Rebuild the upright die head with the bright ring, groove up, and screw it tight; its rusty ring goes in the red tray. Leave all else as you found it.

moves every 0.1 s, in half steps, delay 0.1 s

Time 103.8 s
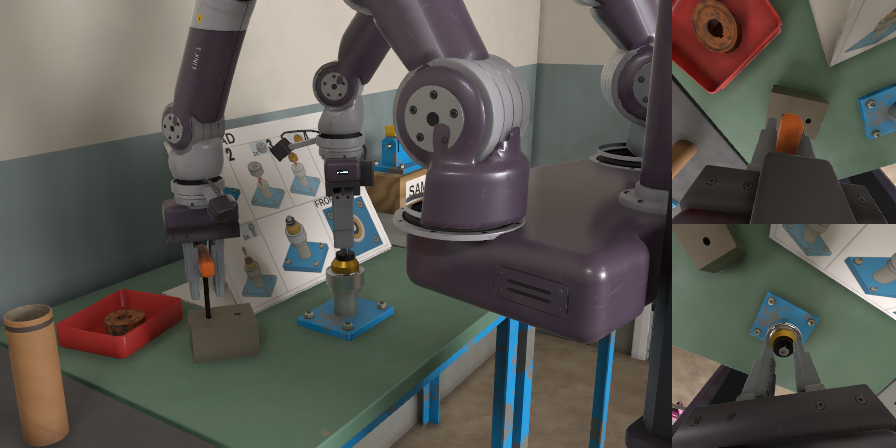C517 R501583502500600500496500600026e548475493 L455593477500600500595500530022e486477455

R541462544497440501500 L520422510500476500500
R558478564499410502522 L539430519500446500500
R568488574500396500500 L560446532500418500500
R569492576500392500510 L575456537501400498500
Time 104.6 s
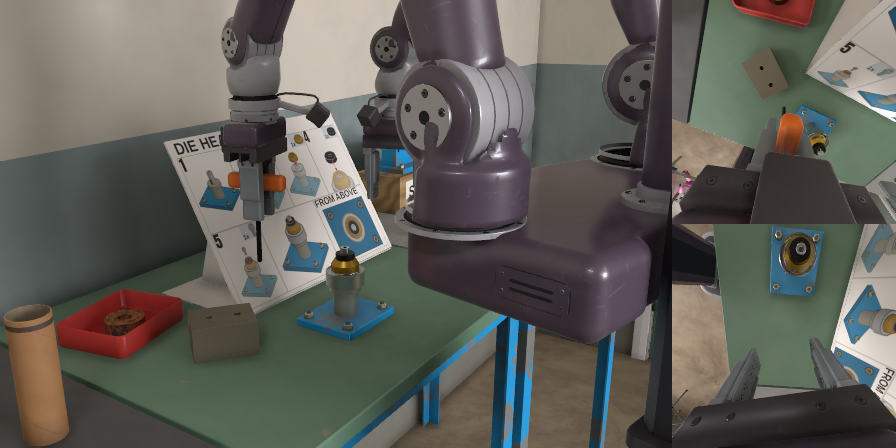C517 R524573528499600499403499525066e565464505 L475568487499600499526501597022e506461451

R550494556501420498500 L583462541501386498500
R537496538501444498500 L581464540502388496500
R521496521501470498500 L573476533501398498500
L563494526501410498500
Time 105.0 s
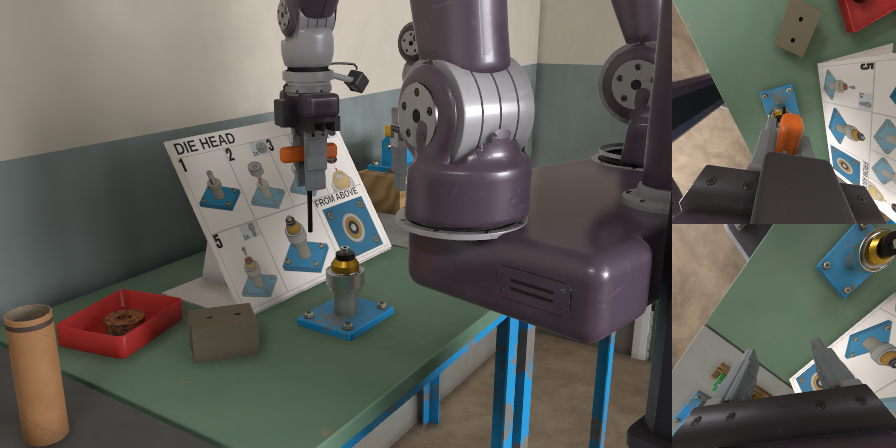C517 R536572540500600499406500466070e570463511 L493560496499600500444499583022e517457450

L539514517501444498500
L517528506501478498500
L506524501
hold
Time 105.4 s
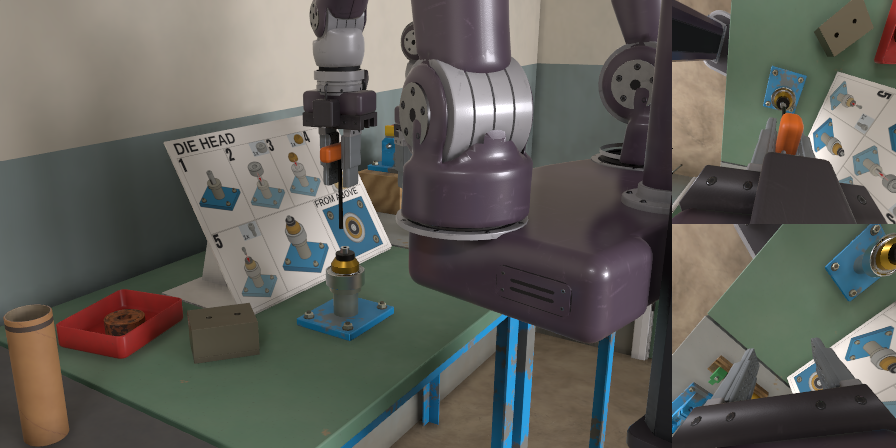C517 R536572541501600500408500462070e571463511 L501563500500600500414500551022e519458454

hold
hold
hold
hold
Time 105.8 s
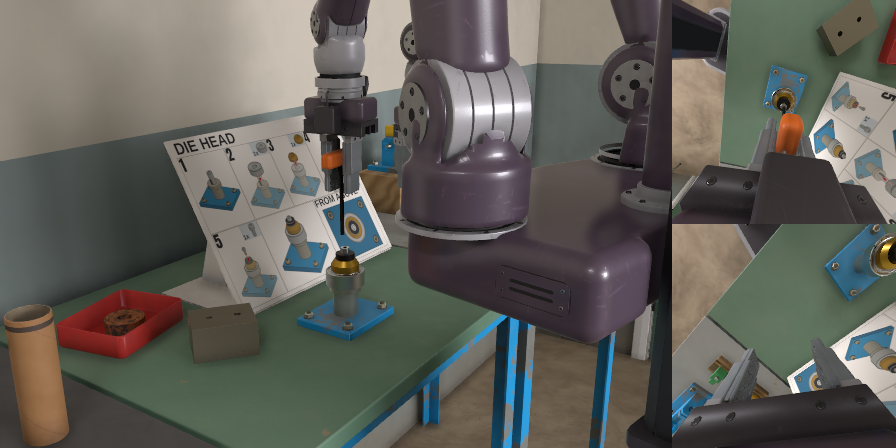C517 R536572541501600500407501462070e571463511 L502564500500600500414500551022e519458454

hold
L499500497
R499498497
hold
hold
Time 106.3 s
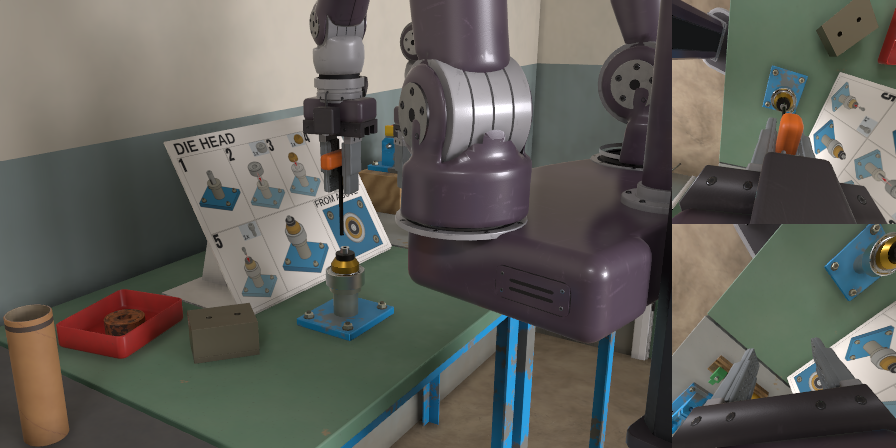C517 R536572541501600500407501462070e571463511 L501564500500600500414500551022e519458454

hold
L501500498
L502504501500496500500
L504506502500492500500
L504508502500492500500
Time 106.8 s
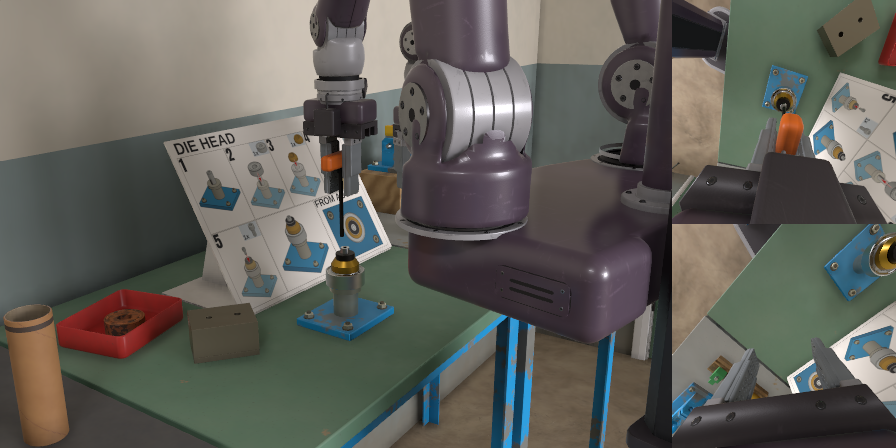C517 R536572541501600500407501462070e571463511 L502565500500600500413500549022e519459455

L503508504500492500500
L503508504502492501500
L504508502502492501500
L504508500500494500500
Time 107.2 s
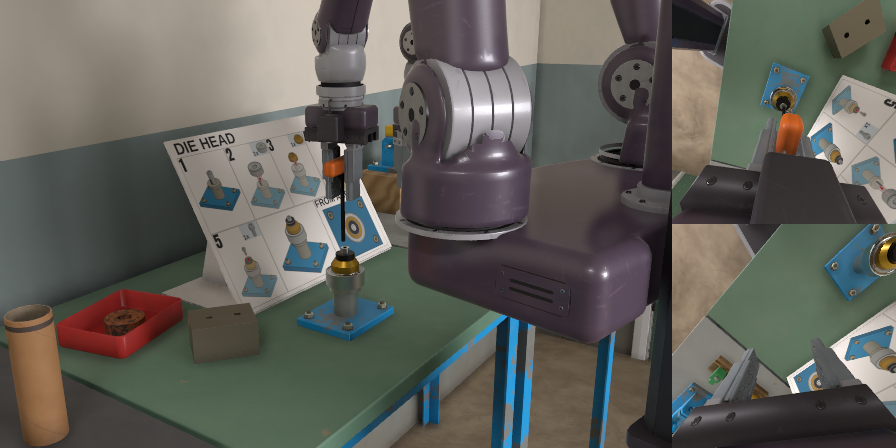C517 R536572541501600500407501462070e571463511 L502567502500600500410500544022e519460457

L503508499
L501510498
L501510498
L501508498
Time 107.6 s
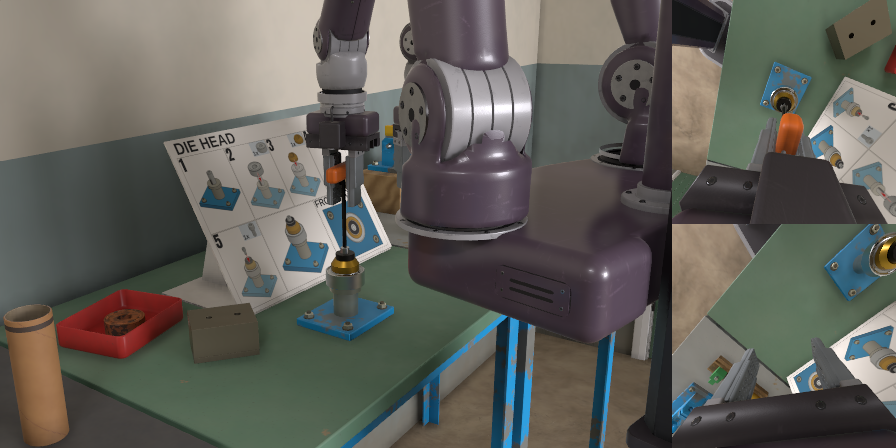C517 R536572541501600500407501462070e571463511 L502569502500600500409500542022e518461458

L501506498
hold
hold
L501500498500508500500
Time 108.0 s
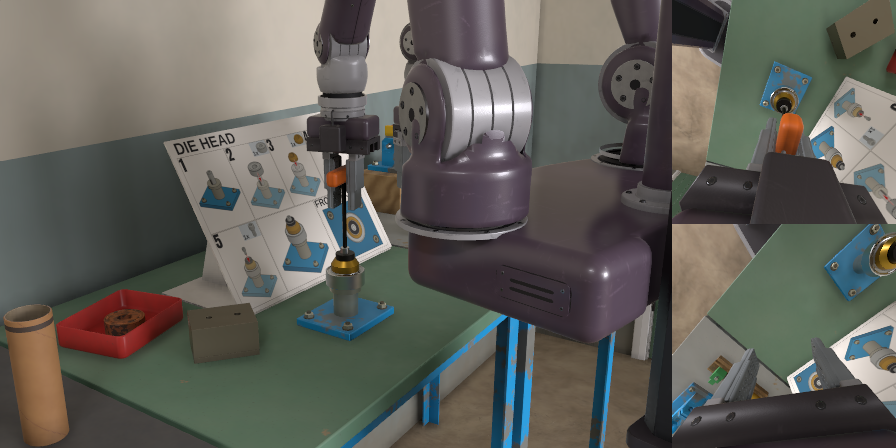C517 R536572541501600500407501462070e571463511 L502570502500600500409500542022e518462459

L501502498500526500500
L501502498500550500500
L502502496502576501500
L502502496502592501500
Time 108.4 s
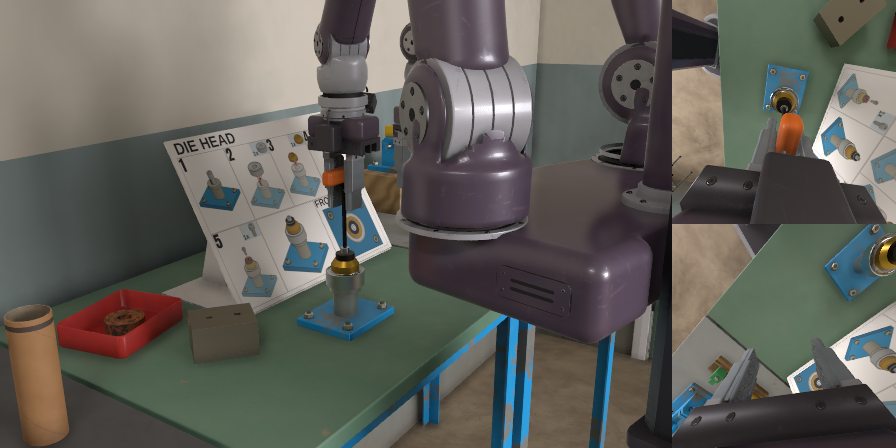C517 R536572541501600500407501462070e571463511 L503570502500600500420500560022e518462459

L502502496500598500500
L500502496500598500500
L500502496500598500500
L502502496499598502500
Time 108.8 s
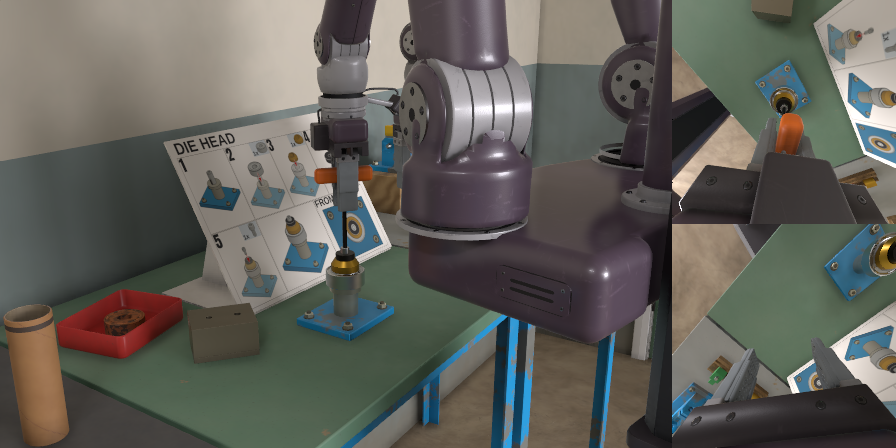C517 R536572541501600500407501462070e571464511 L503571501500600501488499599022e518461458

L501502498499598502500
L499502497500598500500
L499502497500598500500
L500502496502600501500
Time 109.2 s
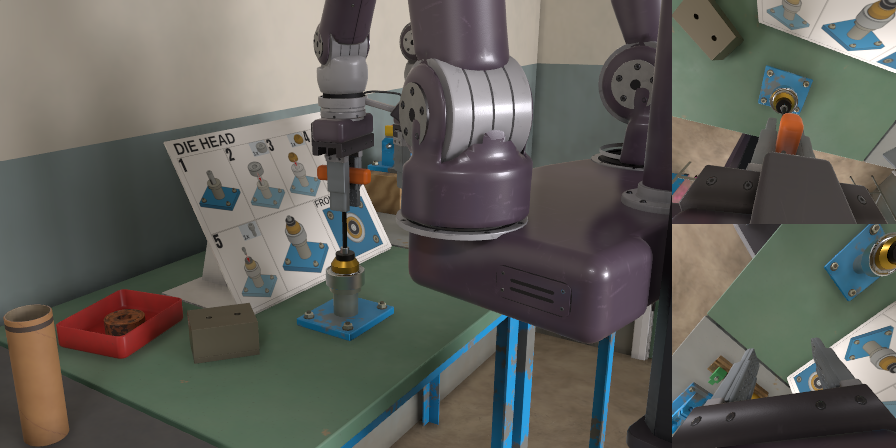C517 R536572541501600500407501462070e570464511 L503571501501600500558500581022e518462459

L500500496502600501500
L501502498499592502500
L501502498499574502500
L499502497502560501500
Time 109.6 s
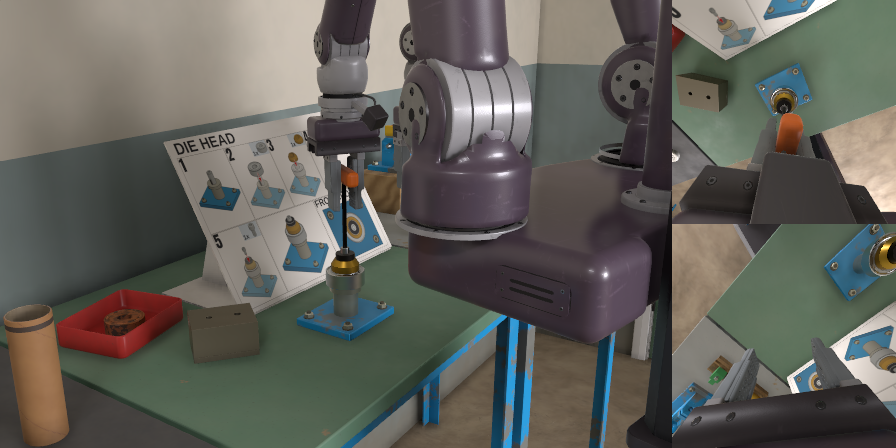C517 R536572541501600500407501462070e571464511 L503571501500600500597500525022e518462458

L499502497502556501500
L499502497500556500500
L501502498500556500500
L501502498502552501500
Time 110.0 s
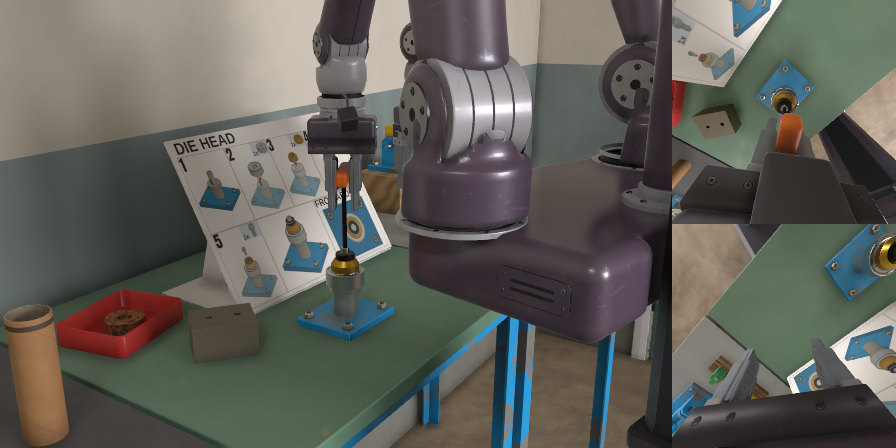C517 R536572541501600500407501462070e571464511 L502571501500600500599500484022e518462458

L502502496502538501500
L501502498500526500500
L501502498500522500500
L501502498500520500500
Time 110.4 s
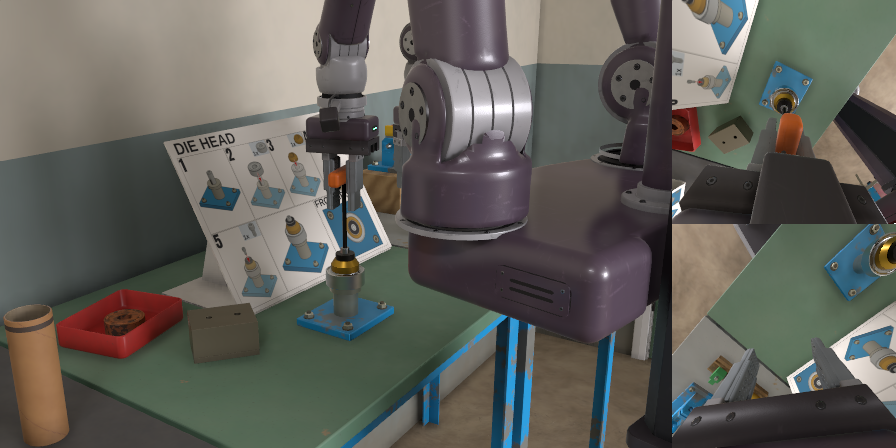C517 R536572541501600500407501462070e571463511 L502571501500600500592500461022e518462458

L501502498500520500500
L501502498500522500500
L501504498500522500500
L501502498500522500500
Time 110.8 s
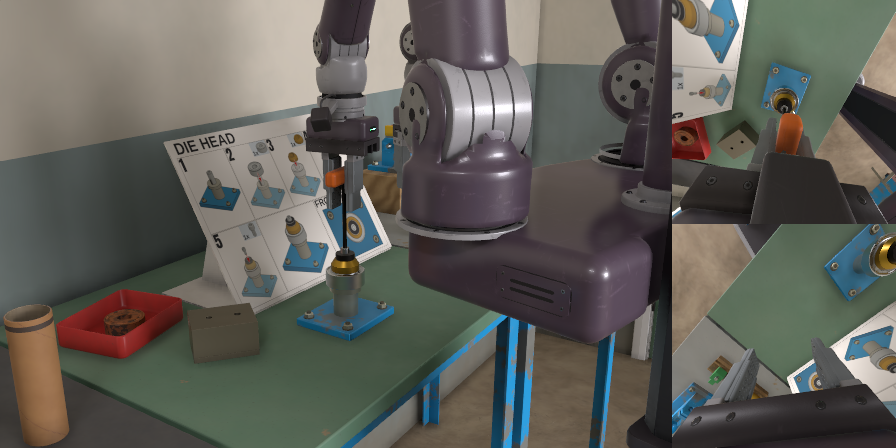C517 R536572541501600500407501462070e571464511 L502571501500600500586500450022e518462458

L501502498500522500500
L501502498500522500500
L501502498500522500500
L501502498500522500500
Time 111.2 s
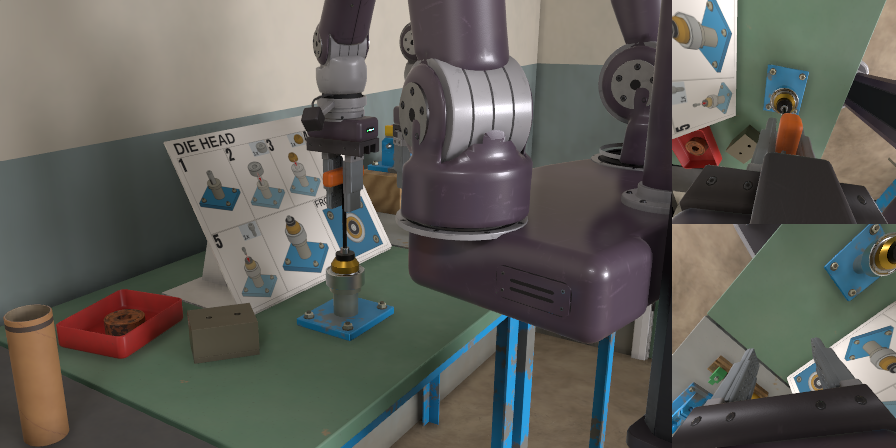C517 R536572541501600500407501462070e570464511 L502571501500600500579500439022e518462458

L501502498500522500500
L501502498500522500500
L501502498500524500500
L501498498500500500500
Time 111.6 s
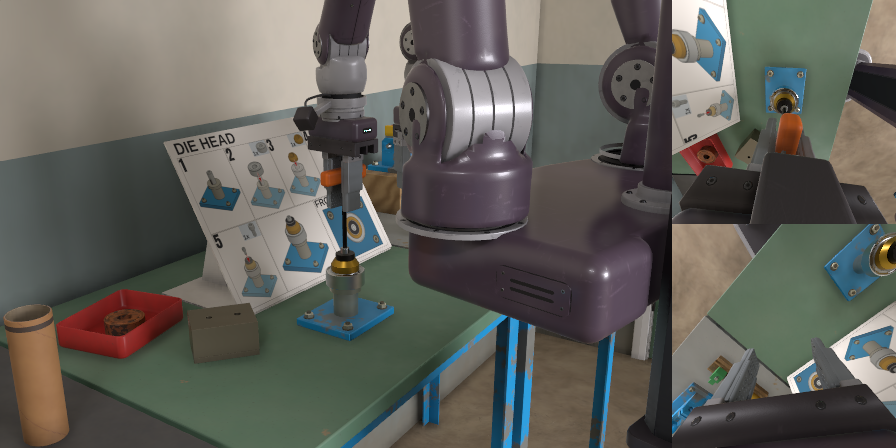C517 R536572541501600500407501462070e571464511 L502571501500600500570500429022e518462459

hold
hold
hold
hold
L501496498
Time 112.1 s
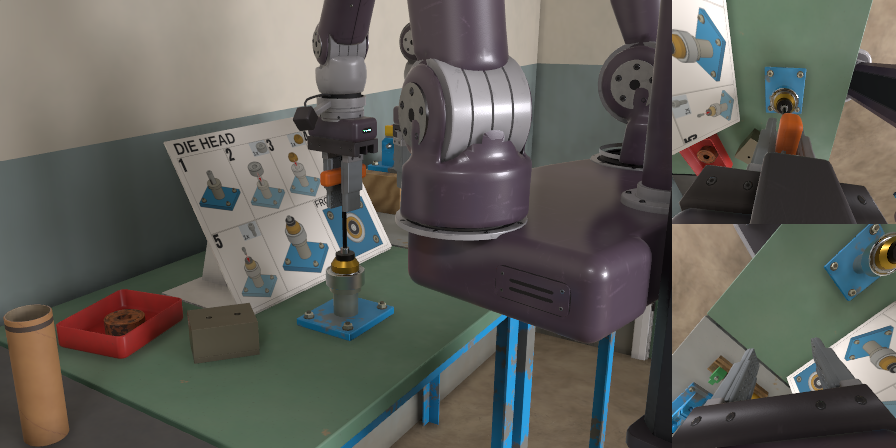C517 R536572541501600500407501462070e571463511 L502571501500600500571500430022e518462458

L501480498
L497464496500498500500
L484460488502488501500
L465466481500476500500
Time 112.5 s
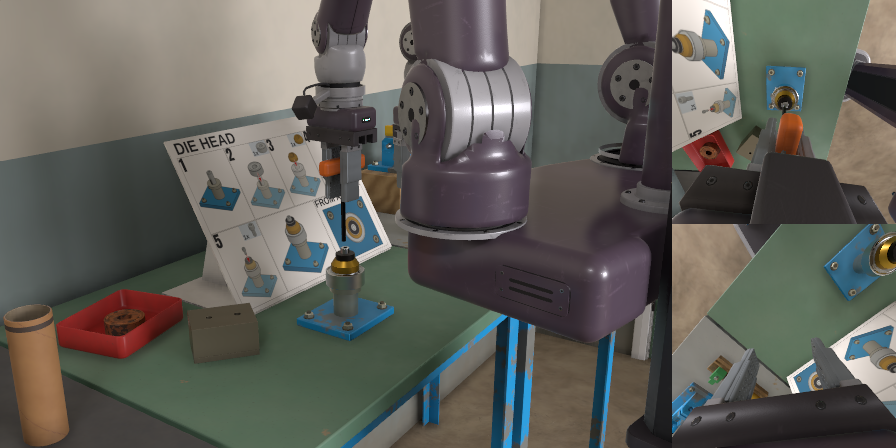C517 R536572541501600500407501462070e571463511 L501566501500600500573500431022e519460456

L442486469498460499500
L423508458500450500500
L414518453500446500500
L414518453499444502500
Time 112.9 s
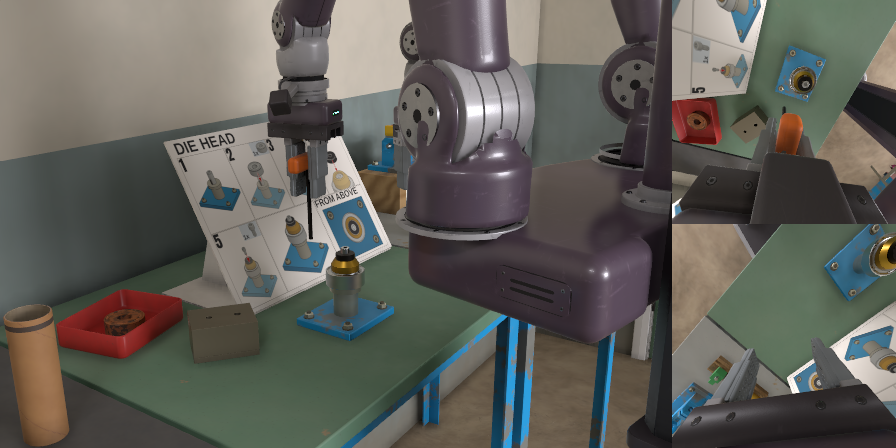C517 R536572541501600500407500462070e571464511 L487564493501600501590499457022e514459452

L416516454498442504500
L416516452499442502500
L416518452499442502500
L418520453499446502500
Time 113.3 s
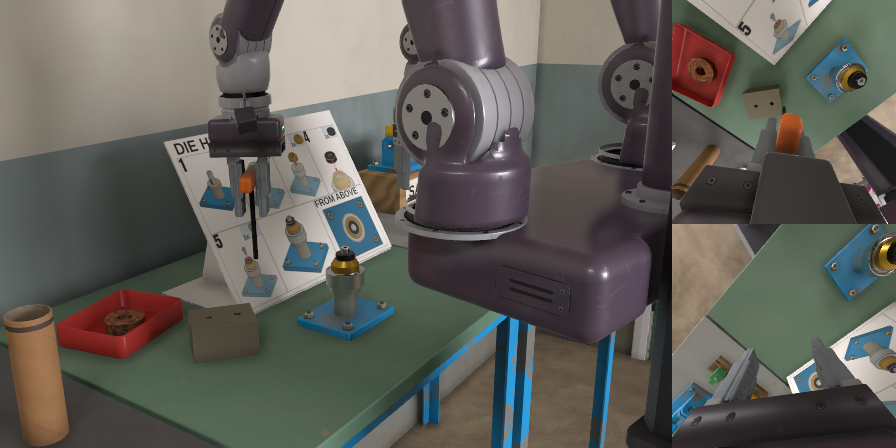C517 R536572541501600500407500462070e571463511 L468568484501600501600499500022e504461450

L435530464499456502500
L455538473499468502500
L478538485498482504500
L494532495
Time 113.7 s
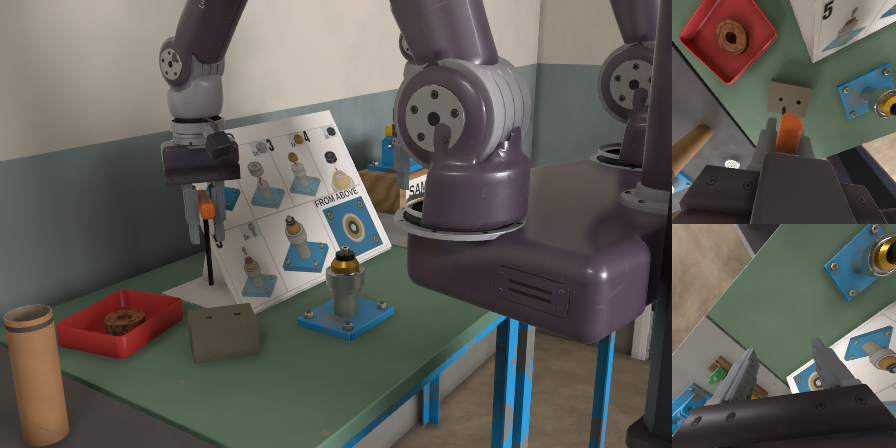C517 R536572541501600500407501462070e571463511 L456575477501600501596499529022e494466449

L501518498
L503506499
hold
hold
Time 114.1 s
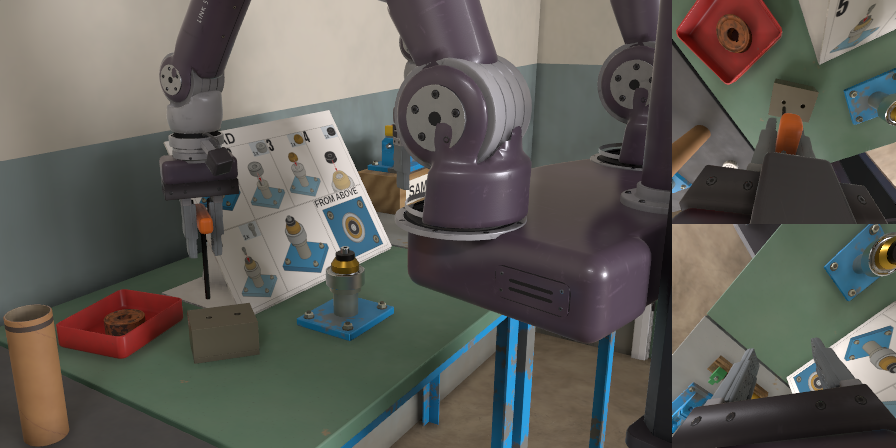C517 R536572541501600500407501462070e571463511 L455579477499600500595500530022e491469450

L503510499
L500522500499502497500
L498526499
L498524499
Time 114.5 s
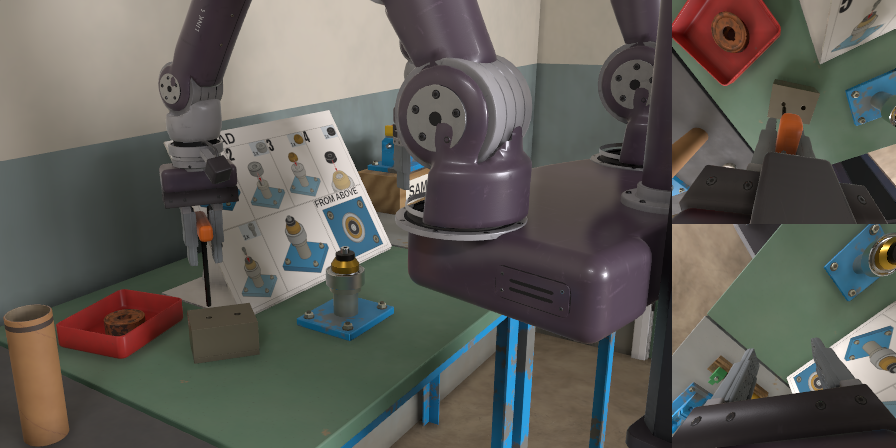C517 R536572541501600500407501462070e571463511 L455583477501600500596499529022e490471451

L503520499
L503518499
L503510499
hold
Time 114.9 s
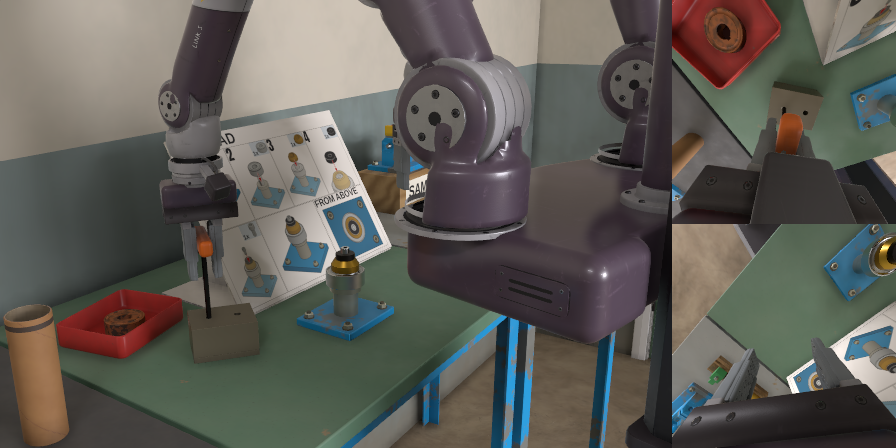C517 R536572541501600500407501462070e571463511 L455587477501600500596499529022e488474453

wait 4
L503496499
hold
hold
hold
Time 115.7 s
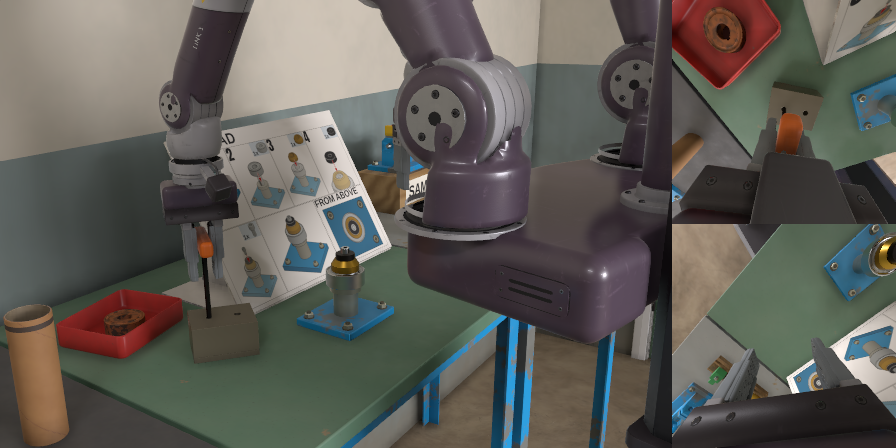C517 R536572541501600500407501462070e571463511 L455587477501600500596499529022e488474453

L504510497
L504522497502498501500
L504530497
L501532498
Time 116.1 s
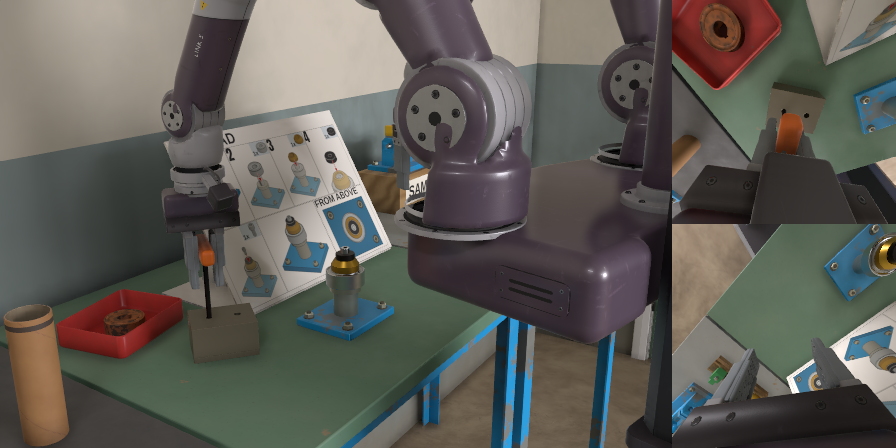C517 R536572541501600500407501462070e571463511 L455591477500600500595500530022e487476453

L503528499500500500500
L503522499
hold
L503502499
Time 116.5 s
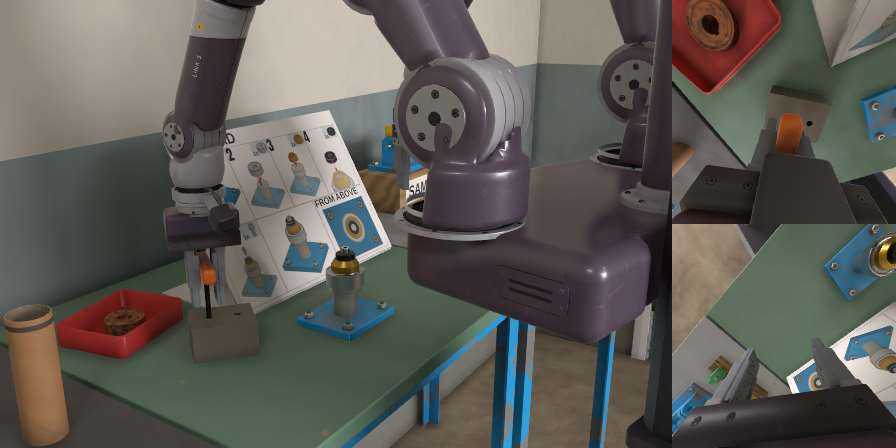C517 R536572541501600500407501462070e571463511 L455596477500600500595500530022e484480455

hold
hold
L500498500
hold
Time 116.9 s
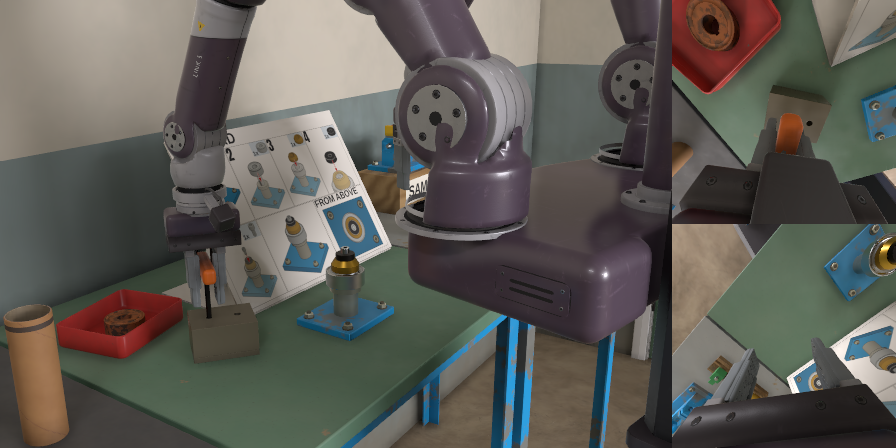C517 R536572541501600500407501462070e571463511 L455596477500600500595500530022e484480455

hold
hold
L503498499499500502526
hold
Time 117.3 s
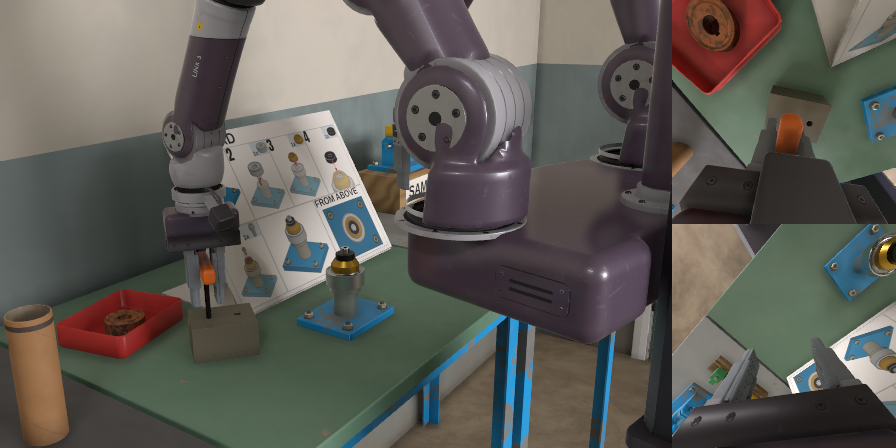C517 R536572541501600500407501462070e571463511 L455596477500600500595500530022e484480455

hold
hold
hold
L503484499
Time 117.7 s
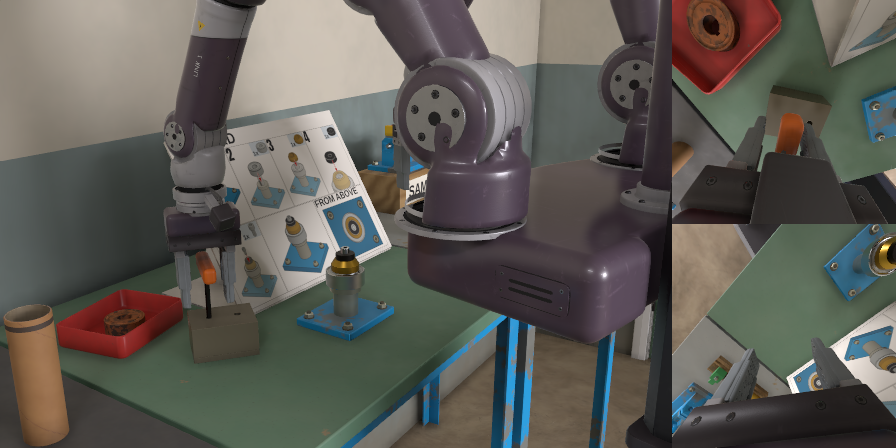C517 R536572541501600500407501462070e571463511 L455596477500600500595500530048e484480456

L503466499
L504450497
L503438499
L503432499
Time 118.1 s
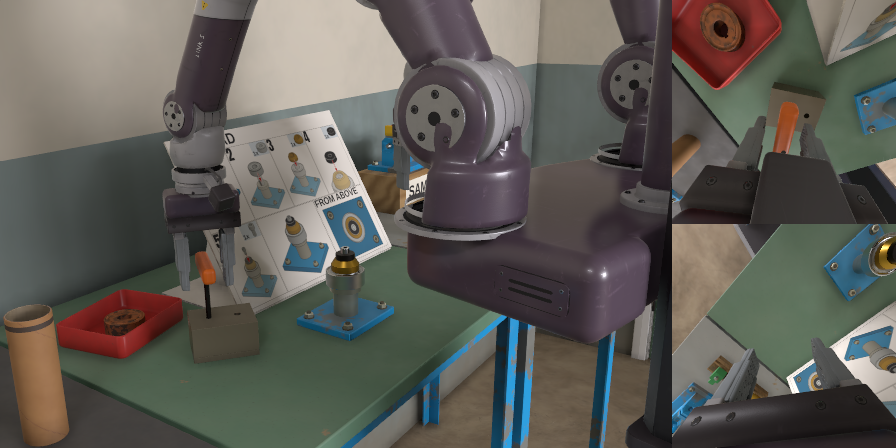C517 R536572541501600500407501462070e571463511 L455588476499600500595501530048e487476454

L504432497501500498507
L518438486
L536444473498500499511
L553450461
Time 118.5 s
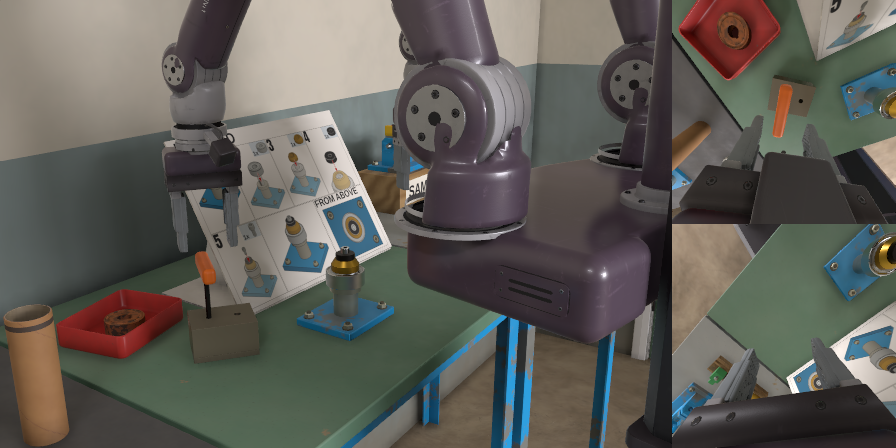C517 R536572541501600500407501462070e571463511 L458575475500600500595500530066e494467448

L565454454500500500504
L559464458
L542476469499500497500
L523486485
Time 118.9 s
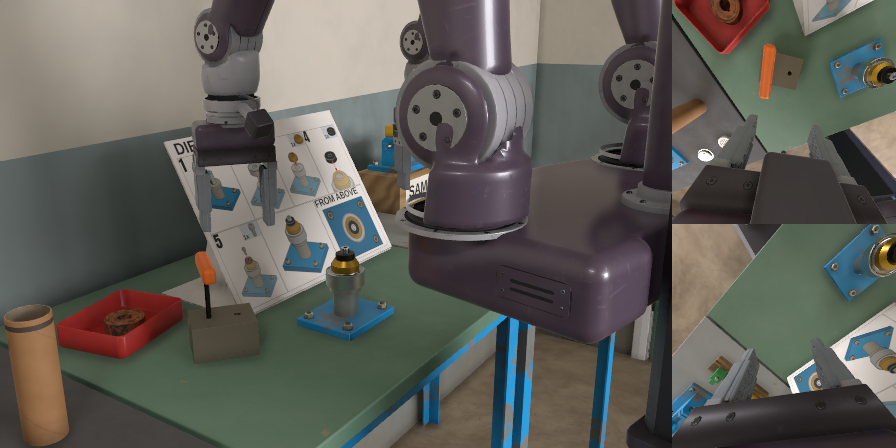C517 R536572541501600500407501462070e571463511 L470566466499600501595501530070e506457440

hold
hold
hold
hold
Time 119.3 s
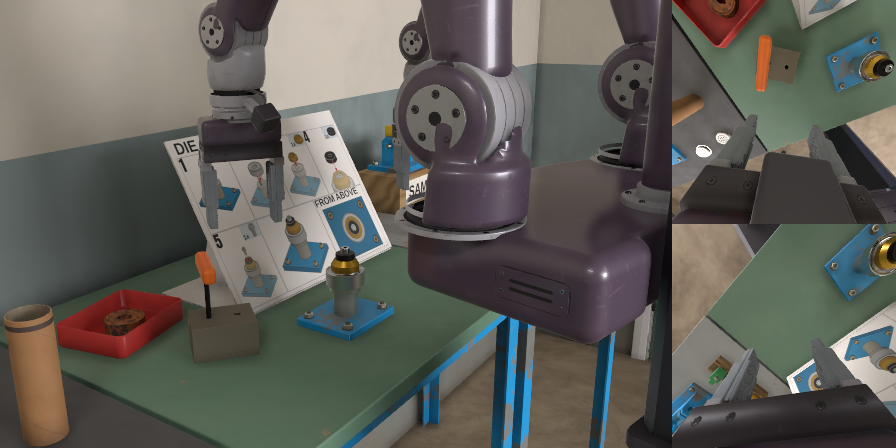C517 R536572541501600500407501462070e571464511 L471565465500600500595500530070e508456438

L504498497
hold
hold
hold
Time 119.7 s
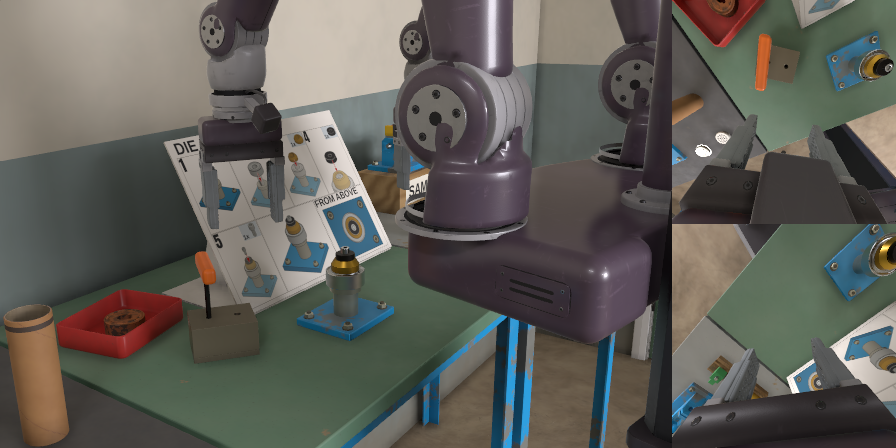C517 R536572541501600500407501462070e571463511 L471565465500600500595500530070e508456438

hold
hold
hold
hold
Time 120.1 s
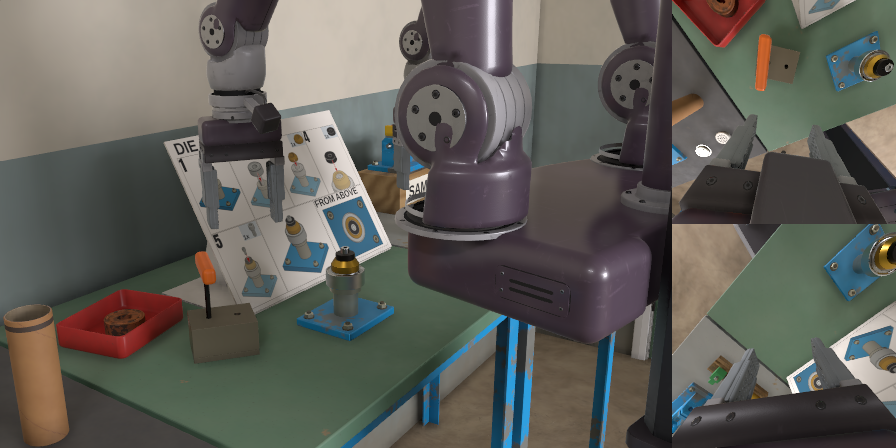C517 R536572541501600500407501462070e571463511 L471565465500600500595500530070e508456438

hold
hold
hold
hold
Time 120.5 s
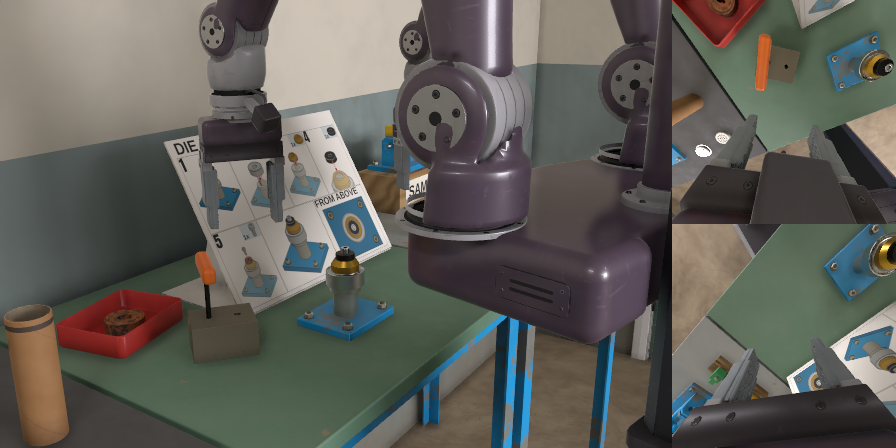C517 R536572541501600500407501462070e571463511 L471565465500600500595500530070e508456438

done
